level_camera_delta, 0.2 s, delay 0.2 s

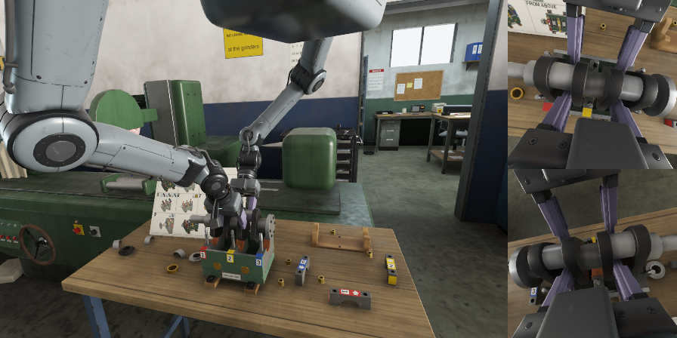R -68 381 788, -20 73 -65, -95 1 30, 62. L -86 375 732, 15 86 48, 95 0 -30, 62. Base. Camera 1370, -1 28 96, 100 5 0

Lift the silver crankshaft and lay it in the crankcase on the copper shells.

R500496502494496500490 L493497510501496502491 B500500500
